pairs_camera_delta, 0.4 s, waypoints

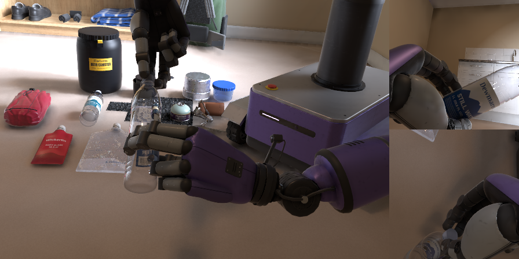R -117 -135 971, -1 87 -49, 26 48 84, 19, tips 27 59 217, 42 103 219, 10 105 219, -17 74 98, -39 73 89. L -106 51 855, -89 2 46, 42 46 78, 61, tips 27 -39 217, 41 -126 219, 11 -127 218, -18 -76 98, -39 -73 89. Camera 755, 7 -89 -45

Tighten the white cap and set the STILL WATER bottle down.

R: position x=-1 y=+0 z=+0 rotation rx=-1.7 ry=+41.1 rz=-24.5 grip=-15 thumb thumb_x=+3 thumb_y=+29 thumb_z=-10 index index_x=-3 index_y=-15 index_z=-6 middle middle_x=+0 middle_y=-13 middle_z=-6 ring ring_x=-1 ring_y=+1 ring_z=+0 little little_x=+1 little_y=+0 little_z=+0 | L: position x=+0 y=+0 z=-1 rotation rx=+0.3 ry=-0.1 rz=+0.1 grip=-15 thumb thumb_x=+4 thumb_y=-30 thumb_z=-7 index index_x=-2 index_y=+17 index_z=-4 middle middle_x=-1 middle_y=+12 middle_z=-3 ring ring_x=+0 ring_y=-1 ring_z=-1 little little_x=+1 little_y=+0 little_z=+0
